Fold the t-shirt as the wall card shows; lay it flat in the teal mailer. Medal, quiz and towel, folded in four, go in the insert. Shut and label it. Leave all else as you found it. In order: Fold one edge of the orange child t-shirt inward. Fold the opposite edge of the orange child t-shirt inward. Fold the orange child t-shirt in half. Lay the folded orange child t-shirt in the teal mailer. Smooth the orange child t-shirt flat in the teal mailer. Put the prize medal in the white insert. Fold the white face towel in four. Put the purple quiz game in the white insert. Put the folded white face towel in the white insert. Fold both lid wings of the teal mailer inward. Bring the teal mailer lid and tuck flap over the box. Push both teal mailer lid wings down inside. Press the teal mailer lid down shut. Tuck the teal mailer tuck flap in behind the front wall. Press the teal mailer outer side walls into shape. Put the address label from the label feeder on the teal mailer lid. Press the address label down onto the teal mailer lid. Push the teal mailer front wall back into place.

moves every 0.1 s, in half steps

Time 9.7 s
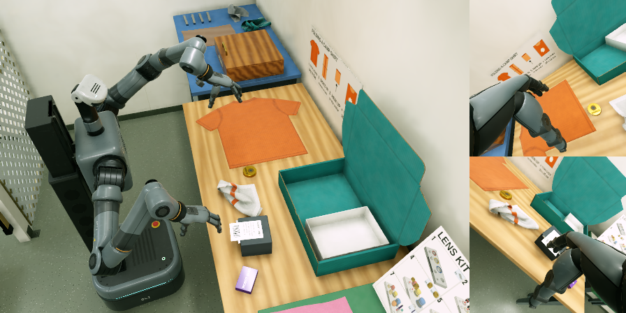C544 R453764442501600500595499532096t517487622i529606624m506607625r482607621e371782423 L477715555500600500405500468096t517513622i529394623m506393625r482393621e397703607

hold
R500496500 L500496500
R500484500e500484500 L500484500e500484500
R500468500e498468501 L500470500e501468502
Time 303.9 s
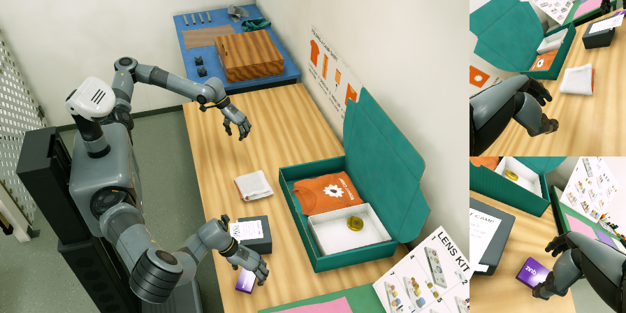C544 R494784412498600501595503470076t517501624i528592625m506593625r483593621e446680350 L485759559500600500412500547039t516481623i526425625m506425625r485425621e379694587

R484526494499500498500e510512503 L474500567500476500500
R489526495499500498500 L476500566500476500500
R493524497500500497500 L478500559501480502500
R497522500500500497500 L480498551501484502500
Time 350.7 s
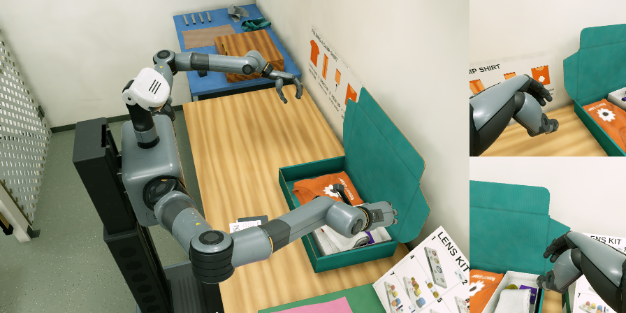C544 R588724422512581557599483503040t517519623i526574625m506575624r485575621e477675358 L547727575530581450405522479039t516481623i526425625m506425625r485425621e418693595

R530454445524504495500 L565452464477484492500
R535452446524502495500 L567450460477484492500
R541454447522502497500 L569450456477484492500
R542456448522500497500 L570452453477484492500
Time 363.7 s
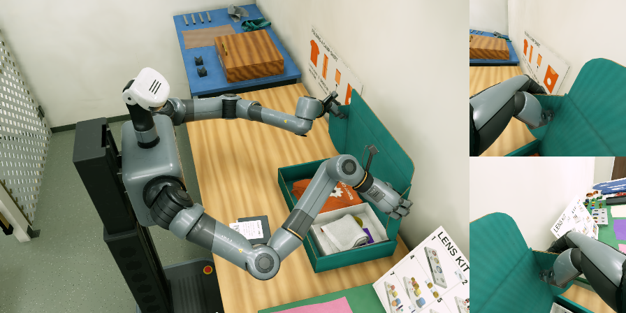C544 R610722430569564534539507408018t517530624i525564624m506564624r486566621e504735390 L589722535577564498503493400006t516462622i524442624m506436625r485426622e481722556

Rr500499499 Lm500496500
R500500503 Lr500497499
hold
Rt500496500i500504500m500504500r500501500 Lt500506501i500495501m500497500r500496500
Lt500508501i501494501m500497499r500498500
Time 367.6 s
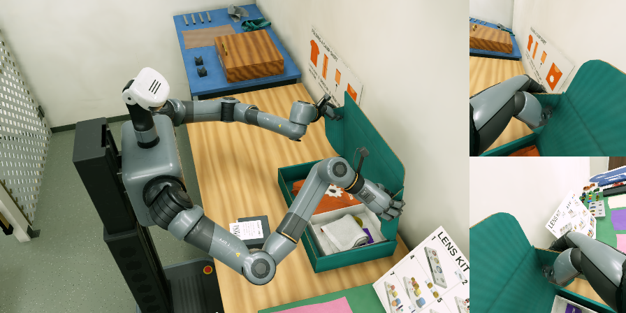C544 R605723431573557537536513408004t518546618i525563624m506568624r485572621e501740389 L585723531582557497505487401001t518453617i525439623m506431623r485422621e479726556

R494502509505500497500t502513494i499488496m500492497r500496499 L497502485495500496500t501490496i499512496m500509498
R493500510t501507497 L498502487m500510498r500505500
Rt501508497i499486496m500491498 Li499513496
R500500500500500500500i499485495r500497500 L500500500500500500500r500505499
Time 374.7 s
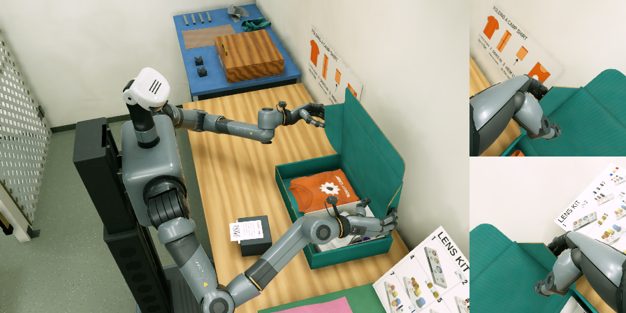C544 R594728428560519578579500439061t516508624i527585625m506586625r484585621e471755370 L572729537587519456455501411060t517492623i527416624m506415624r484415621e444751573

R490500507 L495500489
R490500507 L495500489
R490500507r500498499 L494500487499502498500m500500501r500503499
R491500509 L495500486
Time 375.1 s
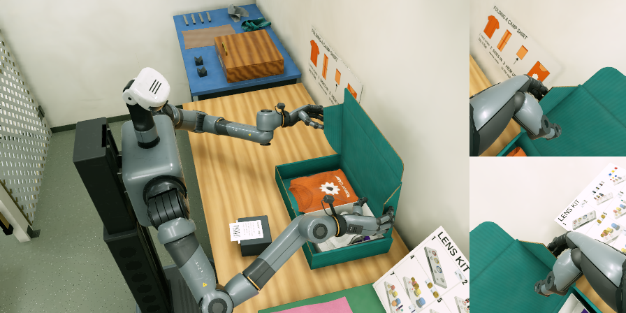C544 R592728429560519578579500439061t516508624i527585625m506586624r484584621e470756370 L571729535587519455454501411061t517492623i527415624m506414625r484415621e443752572

R491500509 L495500486
R491500509 L495500486i500500501m500501500r500502500
R491500509 L495500486
R493502510i500498500m500498501r500500501 L497500485m500502500
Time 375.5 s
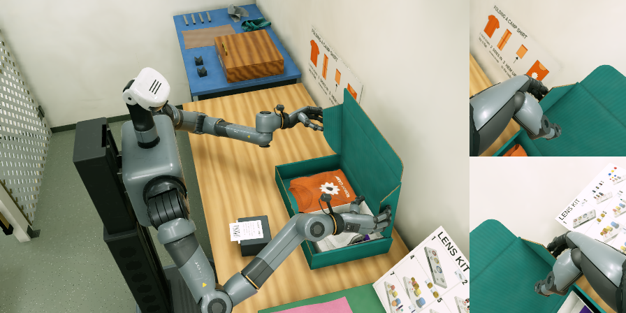C544 R591728431560519577579500439062t516508624i527586625m506586624r484584620e469757371 L570729533587519455454501411062t517492623i527413625m506414625r484416621e443753571

R493502510502498499500r500501501 L497500485i500502500
R493500510i500497500 L498500487499500498500i500503500r500501500
R493500510m500498500r500501500 L498502487m500503499
R492502513i500496500 L500502486e504498499
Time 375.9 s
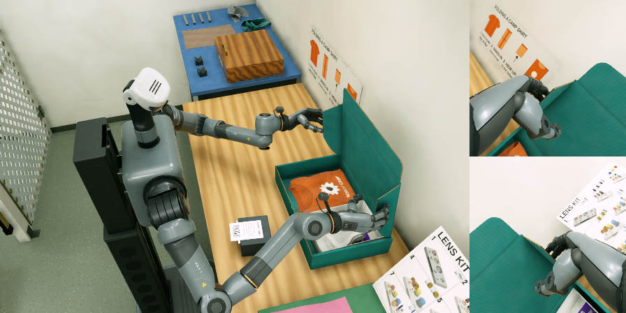C544 R589728433560518578579500439062t516508624i527587625m506586625r484585621e469758372 L569729530588518455455501411061t517492623i527413625m506414625r484416621e444754570

R492502513 L498500484i500504499r500499500
R494502512 L500500486i500504500
R494500512502500499500i500495500m500498499 L500500486
R494500512e501502504 L500500486r500499500
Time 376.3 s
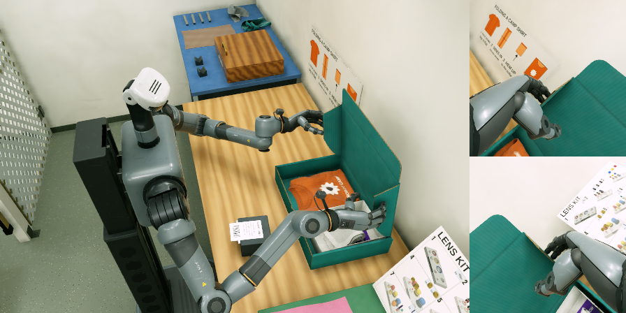C544 R588728435560517578579500439062t516508624i527587625m506585625r484585621e468760374 L569729528588518456455500411061t517492623i527414625m506415624r484416621e445754569

R495500511i499494500 L501500487499502498500i500504500
R496500508 L501500492i500505500
hold
hold
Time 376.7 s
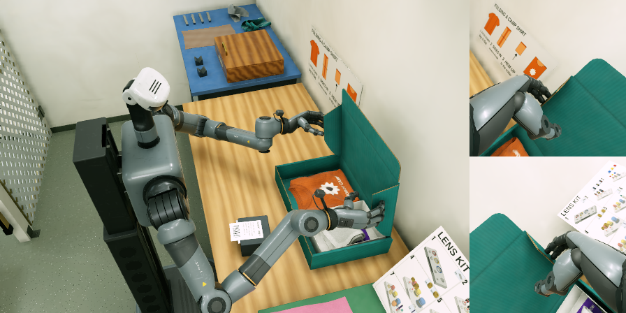C544 R588728436561517578579500438061t516508624i527586625m506584624r484585621e468760374 L569730527588517455454500411060t517492623i527414625m506416624r484415621e445755569

R500500503i499493500
R497502502 L498500497i500505500m500499500
R493502500 L494502495501502502500
R490504500498498501500i499493500m500501501 L491504494
R489504498 L491504494i499506500
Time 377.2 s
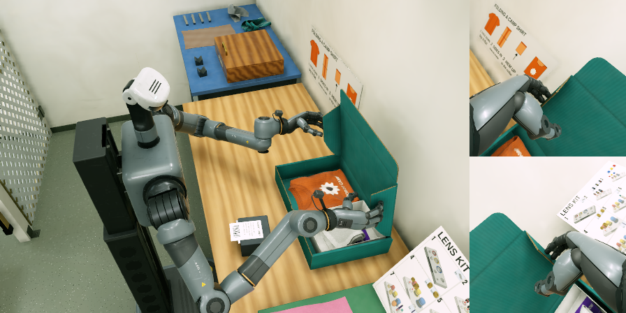C544 R586729436560518578579500439061t516508624i527586625m506584624r484585621e467760373 L568730526587518455454500411061t517492623i527414625m506415624r484415621e444755569

R489504498498498501500m500501500 L489504495500502503500
R490504500 L489504495
R489506498 L489504495
R489506498498498501500 L491504494
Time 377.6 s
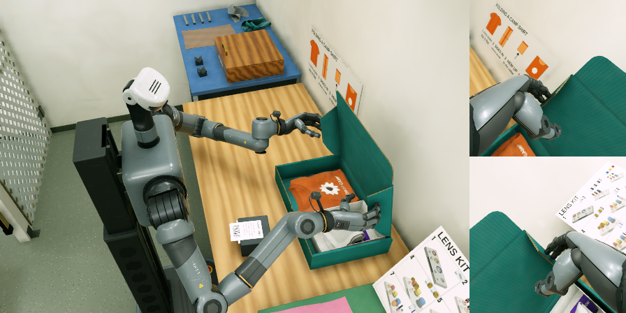C544 R584730435560518578579500439060t516508624i527584625m506585624r484585621e465760372 L566731526587519455454499411060t517492623i527415625m506415624r484415621e442756569

R489504498 L491504494
R489504498 L491504494501502502500
R489506498497500500500 L489506495
R490506500 L489506495
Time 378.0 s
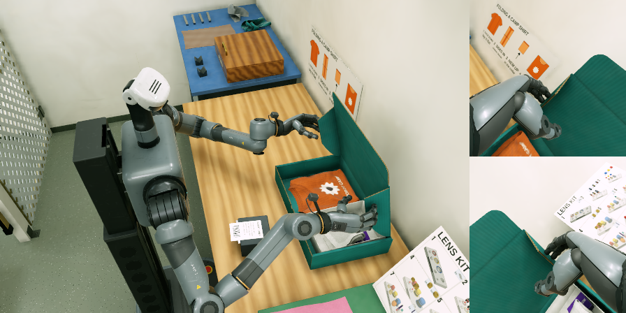C544 R582731434559519578580500439060t516508624i527584625m506585624r484585621e463760371 L564732525587519454454499411060t517492623i527415625m506415624r484415621e441756569

R490506500 L489506495501500502500
R489506498 L491506494
R489506498500500503500i500496500 L491506494
R489506498 L489506495501502502500i499506500e496496508
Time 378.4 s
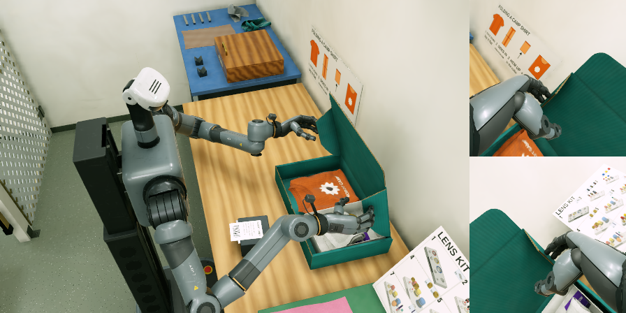C544 R580732434560520578579500439060t516508624i527584625m506585624r484585621e460760371 L562733524587520455454500411060t517492623i527415625m506415624r484415621e439757569

R490506497498498501500 L490506497
R492506499 L492506496
R492506499i500498500 L492506496501500502500
R490506497498500501500i500502500 L492506499i500497500
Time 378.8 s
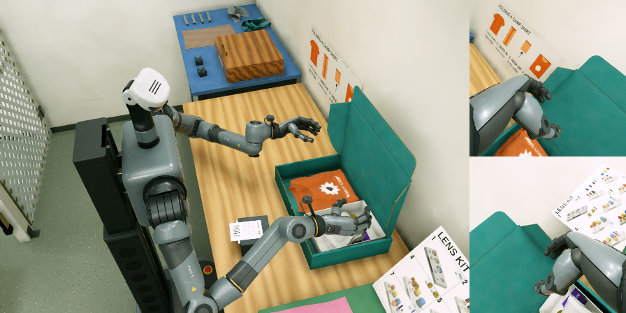C544 R578733433559521578580500440059t516508624i527581625m506585624r484585621e459761370 L560734523586521454453500412058t517492623i527420625m506415624r484415621e438757570

R490506497i500504500 L490506500i500495500
R490506497 L490506500
R490506497 L492506499501500502500
R490506497498500501500i500501500 L490506497i500499500
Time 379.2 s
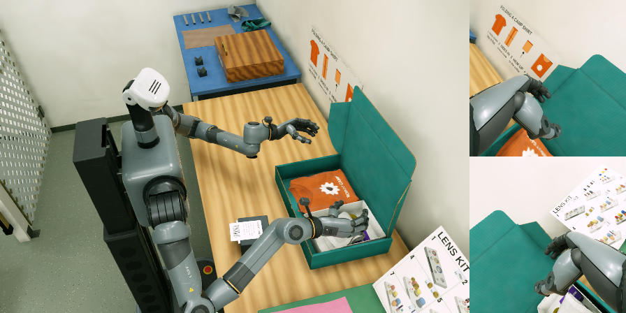C544 R576735433559522578580500440060t516508624i527584625m506585624r484585621e456761369 L558736523586522454453500412060t517492623i527416625m506415624r484415621e437758570

R492506499e493496493 L490506497
R492508499e491496494 L492506499
R492508499 L492506499501500502500
R492506499 L492508499
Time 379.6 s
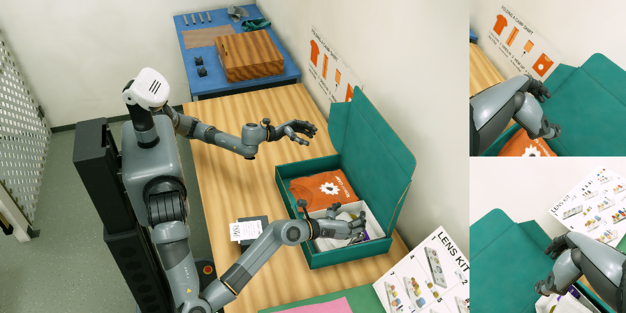C544 R574737432559523577580500440061t516508624i527585625m506585624r484585621e454760368 L556737523586523455453500412060t517492623i527415625m506415624r484415621e435758570

R490506497498500501500 L490508500
R490506497 L490506500
R492506499 L492506499501500502500
R492506499 L493506497
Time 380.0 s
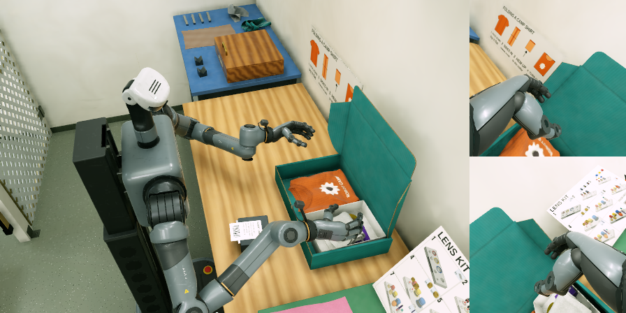C544 R572738432559524577580500440061t516508624i527585625m506585624r484585621e452761368 L554739522586524455453500412060t517492623i527415625m506415624r484415621e433759570

R492508499498500501500 L492508499
R492508499 L492508499
R492506499 L492508499e495496506
R492506499 L492506499501500502500e496496505
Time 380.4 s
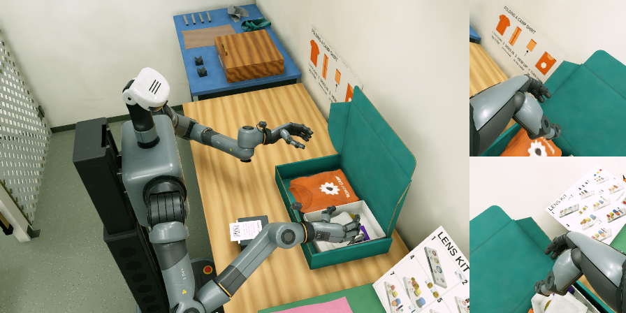C544 R570740431559525577580500439061t516508624i527585625m506585624r484585621e450761368 L552741522586524455453500412060t517492623i527415625m506415624r484415621e431759571

R492508499498500501500 L492506499e494500502
R492508499 L493508497
R492508499 L493508497
R493508497 L492508499501500502500
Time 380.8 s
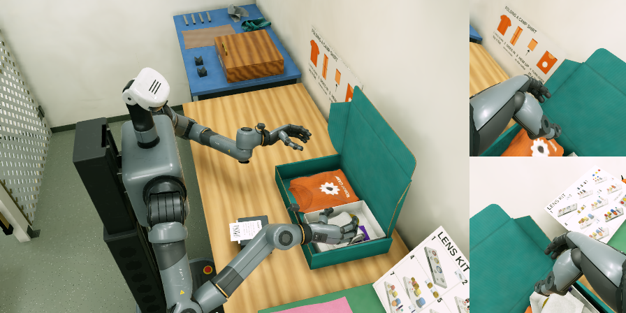C544 R568742431559526577580500439061t516508624i527585625m506585624r484585621e447761367 L550742522586525455453500412060t517492623i527415625m506415624r484415621e430759571

R493508497498500501500 L492508499
R492508499 L492508499
R492508499 L493508497
R492508499 L493508497500500503500
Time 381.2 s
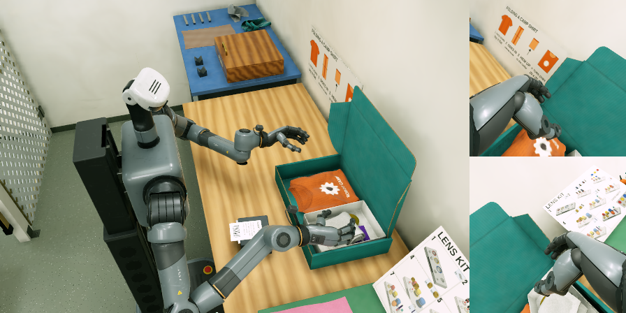C544 R567743430559526577580500439061t516508624i527585625m506585624r484585621e445762367 L549744521585526455453500412060t517492623i527415625m506415624r484415621e428760571

R493508497 L493508500
R494508499498500501500 L493508500
R493508500 L493508497
R492508499 L493508497
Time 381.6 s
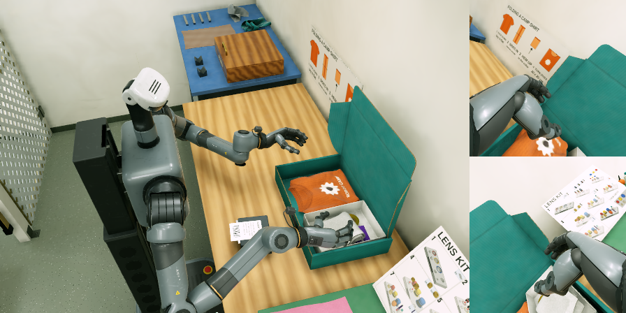C544 R565745430558527576579499439061t516508624i527585625m506585624r484585621e443762368 L547746521585527455454500411060t517492623i527415625m506415624r484415621e427760571

R494506499 L494506499501500502500
R497502500
hold
hold
L500498500
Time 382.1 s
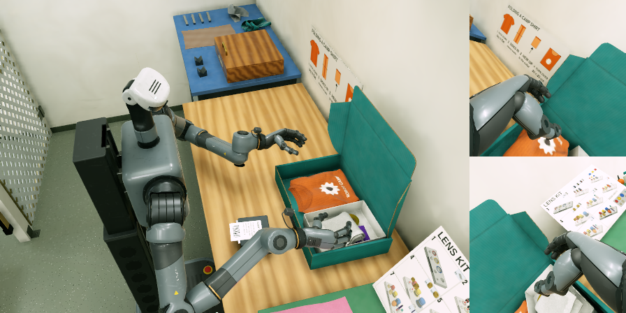C544 R565746430558527576580499439061t516508624i527585625m506585624r484585621e442762368 L547747521585528455454500411060t517492623i527415625m506415624r484415621e426760571

R500490500e503484493 L500490500e501486504
R500474500e503468493 L500474500e500470503
R500458500e502458496 L499458498e500460500
R500450500e503454498 L499450498e501456502
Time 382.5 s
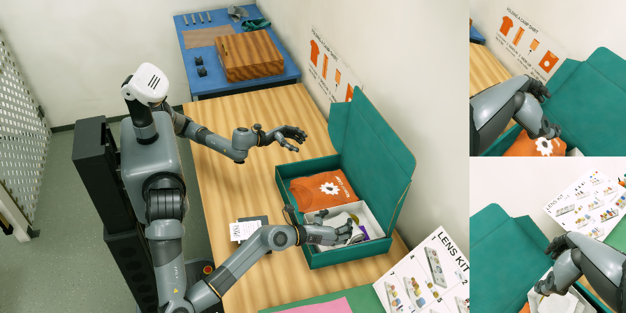C544 R565741430558527576580499439061t516508624i527585625m506585624r484585621e442756367 L547742521585528455453500411060t517492623i527415625m506415624r484415621e426755571

R500448500e505454497 L500448500e501456502
R500452500e502456499 L501452502e500458500
R500464500e497460502 L500464500e496458501
R499480498e493472505 L498482501e493468500
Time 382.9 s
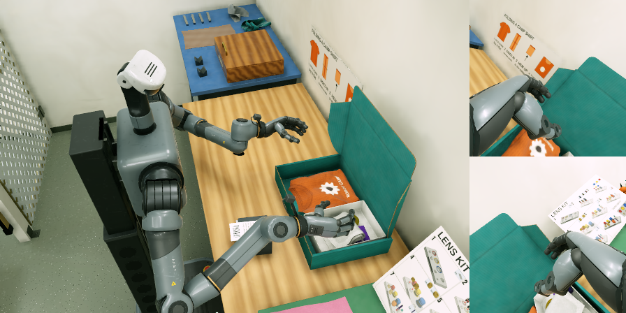C544 R565730430558527576580499439061t516508624i527585625m506585624r484585621e443746367 L547731521585528455453500411060t517492623i527415625m506415624r484415621e427745571

Re495490503
L500500500
hold
hold
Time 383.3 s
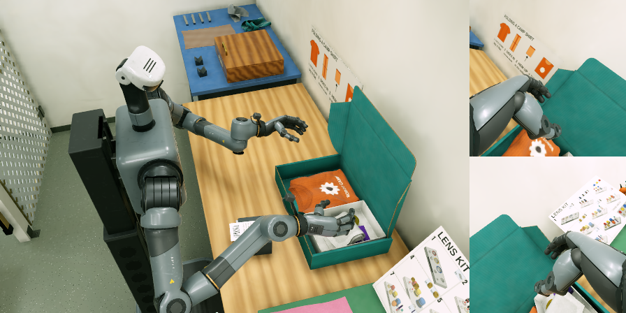C544 R565730430558527576580499439061t516508624i527585625m506585624r484585621e442745367 L546731521585528455454500411060t517492623i527415625m506415624r484415621e426744571

hold
R498500501497498500500 L500496500505504497500
R498500501495498496500 L500496500509508496500
R501500502491496494500t500501500 L500496500515512494500
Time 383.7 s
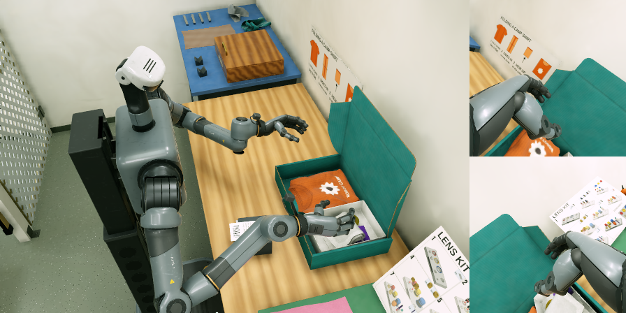C544 R564730430558528576580497440061t516508624i527585625m506585624r484585621e442745367 L547730521584528454451504413060t517492623i527415625m506415624r484415621e426743572

R501500502487494492500t501500500r500499500 L500492500520516491500i500499500m500499500
R501498502485492489500t501504500i500498500m500499500 L503490500526518489500
R501500502484492487500t500502500i500499500 L504488499529520489500r500499500e495466531
R502498503484494487500t500504500i500498500r500499500 L504486499528522488500e498464531
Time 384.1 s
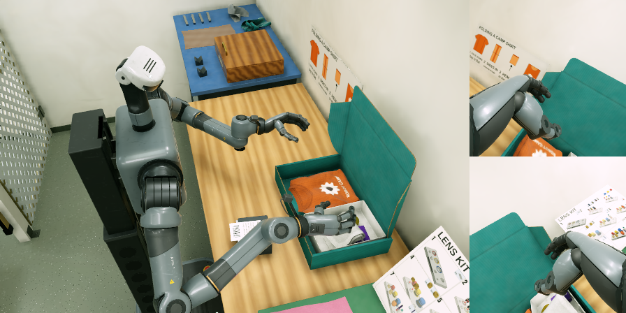C544 R565730430557532576582486445058t517510624i527584625m506585624r484585621e442743365 L547729520581531449442520421061t517492623i527415625m506415624r484415621e424737578

R503498505484494487500t499500500i500499500r500499500 L505486497528522488500t500501500
R505500507484492487500m500499500r500499500 L506488498526520489500
R503500505484494487500t500500499i500499500m500498500r500498500 L508486497525520490500i500499500m500499500r500499500
R502500506484494487500t501504500i500498500m500499500 L507484495525520490500
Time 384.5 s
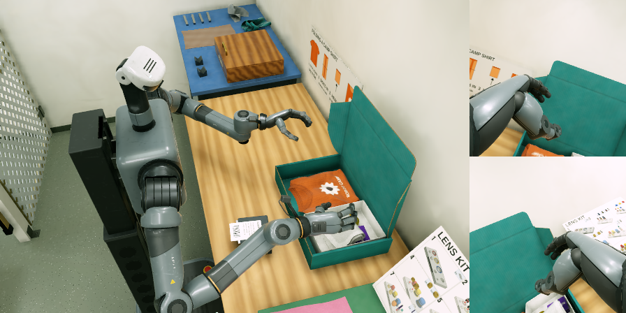C544 R566730431556536574582470452056t516511624i527583625m506583624r484583621e443743365 L548726519574536443433543440062t517492623i527414625m506414624r484414621e424731582

R503498508484494487500t500501500m500498500r500498500 L508482494525518490500t500501500
R506498508484494487500t500504500i500498500 L508484494524518488500
R507500510485496489500t500501500m500498500r500498500 L510484493522518489500i500499500m500499500r500499500
R505500511486496488500t500503500i500498500m500499500 L511482492523518491500
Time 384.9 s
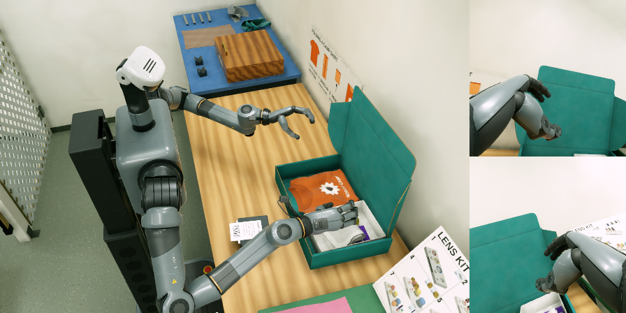C544 R567730433557540572581456460050t517514623i527580625m506581624r484581621e445744366 L550723518569541440430558459063t517493623i527414625m506414624r484413621e426728584

R505500511486496488500t500501500m500498500r500498500 L511480492521516492500t500501500
R505500511484496487500t500503500i500498500m500499500 L510482490519514492500
R505500511485496489500t500501500m500498500r500498500 L510482490519514492500t500501500i500499500
R506498513485496489500t500502500i500498500m500499500 L513480491519514492500
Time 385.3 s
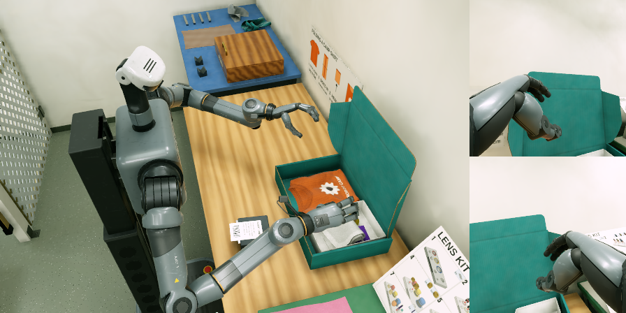C544 R568730436559543568577445468047t517516623i526578625m506580625r485579621e446745368 L552719516565547440430567477064t517494623i527413625m506413624r484413621e430725585

R509498513485496489500t500506500i500496500m500498500r500498500 L513480491517514493500t500501500m500499500r500499500
R508500514485496489500t500501500i500499500m500499500r500498500 L515480490515512494500
R508500514486496488500t500505500i500496500m500497500r500497500 L514480488515512494500t500501500i500499500
R508500514486498488500t500499500i500499500m500498500 L514480488515510494500
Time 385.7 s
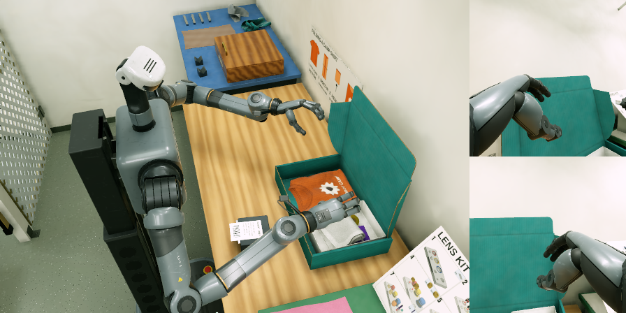C544 R570730438561545565572435477041t517520623i526576625m506578625r485577621e449747370 L555715514561551440432573492066t517494623i527412625m506412624r484412621e435722586

R508500514485498489500t500502500i500498500m500499500r500497500 L514480488514510492500t500501500m500499500r500499500
R508500514486498490500t500507499i500495499m500498500 L516480488513508494500
R509500516487498489500t500501500i500498500m500496500r500498500 L518480487512508496500t500501500i500499500
R509500516487498489500t500503500i500497500m500498500 L518478487510506497500
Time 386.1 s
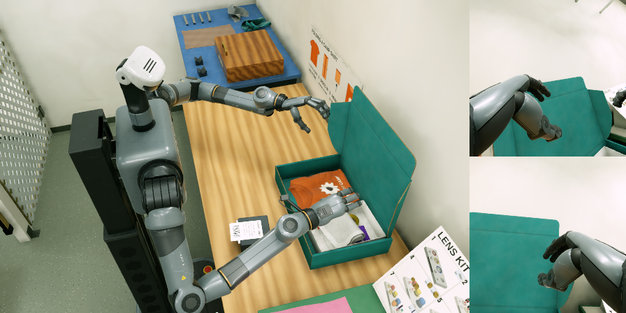C544 R572730442564547561567427485033t517524623i526571624m506575624r485574621e451749373 L559710511559555441435576505067t517495623i527411625m506411624r484411621e441718586

R509500516487498489500t500498500i500500501m500498500r500498500 L515478487509506496500t500501500m500499500r500499500
R509500516486498488500t500501500i500499500r500498500 L515478487509504496500
R508500519487500489500t500505499i500497499m500498499r500497500 L517480486508504497500t500501500i500499500r500499500
R510500517486500490500t500501500i500499499m500497500 L520478486506502498500t500501500
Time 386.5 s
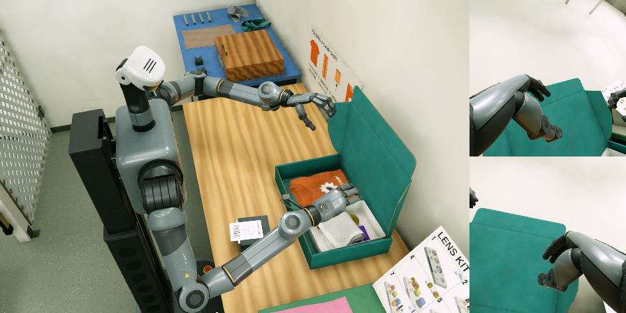C544 R574730445567547557561421493032t517524623i526571625m506573624r485572621e453751377 L562706508559557443437577512068t517496623i527411625m506411624r484411621e447712586

R510500517486498490500t500504500i500496500m500499500r500497500 L520478483506500498500t500502500i500499500m500499500r500499500
R509502520487500489500t500499501i500500501m500499501 L524474475509496499500
R510502525488502486500t500502500i500497500m500496500r500496500 L530472469510492497500i500499500m500498501r500499500
R512502528487504485500t500501500i500498500m500495500 L536466467514488495500r500499500
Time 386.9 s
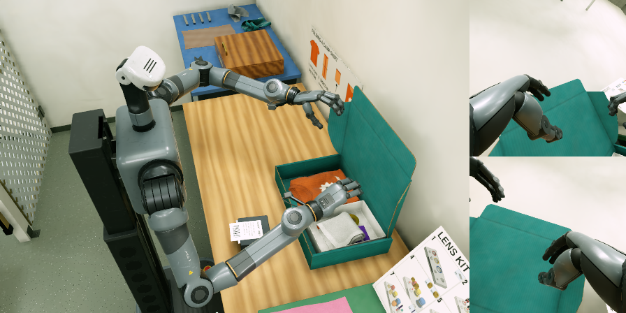C544 R576731449571547552555416501027t517526623i525568625m506571625r485569621e455754383 L567701504560559447438577515071t517497623i528410625m506410624r484410621e454699585

R515502531487504485500t500504500i500496500m500495500r500496500 L541466464517484496500t500501500i500499500r500498500
R518502532490504485500t500501500i500499500m500498500 L545466463519482496500i500499500m500499500
R519502533490504485500t501507498i500496499m500498499r500496500 L548468464521482495500t500501500i500499500e549394451
R519502538490504485500t500501500i500498500m500498500r500498500 L550470467519482496500i500499500e547412442
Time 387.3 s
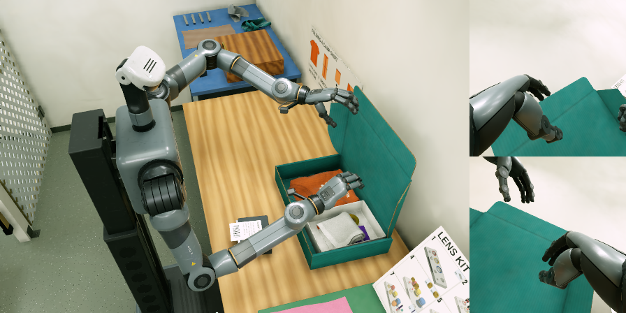C544 R581731456579542545544410508018t517530623i525564624m506565624r486564621e456759400 L578693495569563464439577519073t516498623i528409625m506408625r483408621e466675578

R522502538491504487500t500502500i500496500m500496500r500496500 L552476473515484497500e541440444
R524502537492502489500t499501501e508504595 L551482481512488496500
R528502536493500490500t500502501i500496500m500495500r500495500e513496581 L550490491508492497500
R535502539497496492500t500503500i500496500m500496500e527488559 L556498502
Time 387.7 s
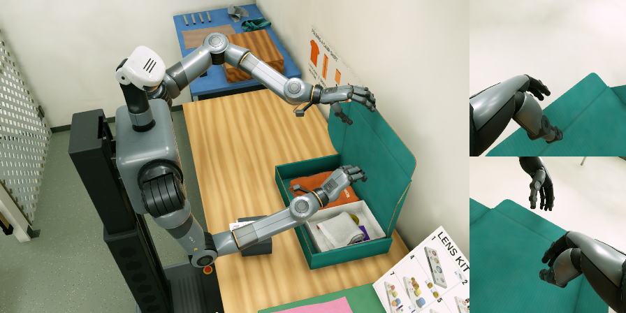C544 R586732464583538540536408513012t517532623i525560624m506561624r486559621e457760420 L590688492573564476439577520074t516498623i528408625m506408625r483408621e474666567

R542500539498494494500t500504500i500496500m500495500r500495500e539484541 L561502510
R547500538498496494500t500505500i500495500m500495500r500494500e545482529 L560506512
R546500534499496496500i500496500m500495500e544482520 L553512509
R535500525t500504500i500495500m500495500e536484513 L533522506
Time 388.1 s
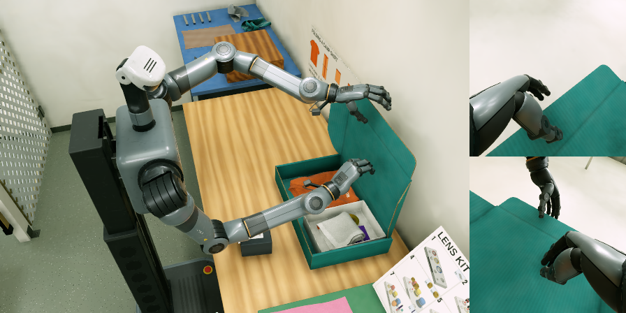C544 R596732473583535544531406516001t517537624i524555625m506555625r487553621e467757427 L603690494573564477439577520074t516498623i528408625m506408625r483408621e480673561

R525500514t500505500e526488509 L514532502
R517498510t500503499i500498499m500499499e518492504 L503540500
R512498506t501511496i499493497m500497498e512494504 L501544502
R508498504t503521491i499487495m500494497e507496500 L501538502
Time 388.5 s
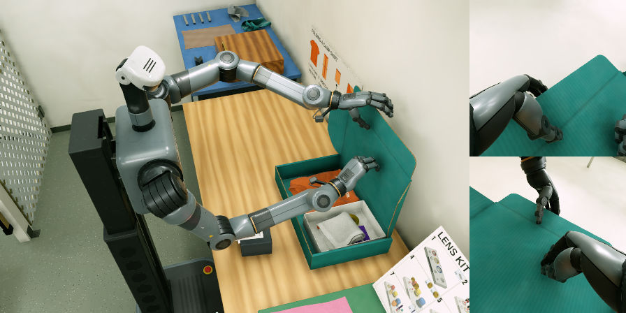C544 R600732476583535544531406516000t517541623i524552624m506552624r487552621e471754429 L605698495573564477439577520074t516498623i528408625m506408625r483408621e481681560

Rt502514495i499491497m500496499e503498498 L502526499
R502500499t501504499i500496499m500499500 L500512500
Rt501500500i500498500m500500501 L497506500
Ri500498499
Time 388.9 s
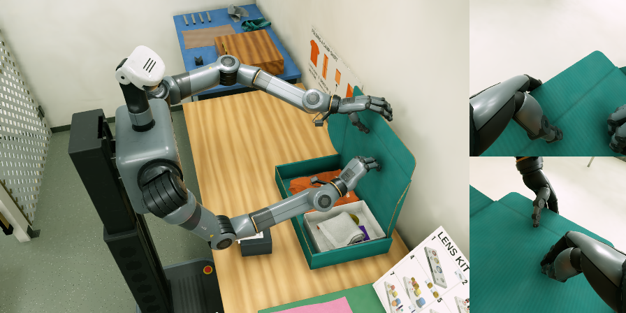C544 R601732476583535544531406516000t516541623i524552625m506551624r487552621e472754429 L605701495573564477439577519075t516498623i528407625m506408625r483408621e481684560

Rt500502499i500498499
Li500502500
hold
L499502498
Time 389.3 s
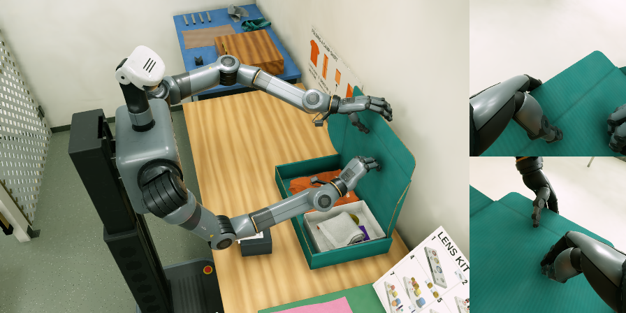C544 R601732476583535544531406516000t516541623i524552625m506551625r487552621e472754429 L605702495573564477439577519075t516498623i528407624m506408625r483408621e481684560

L496500498i500502501
L492498499i500502501
Ri500498499 L490498497501500502500
L490498497i500503500
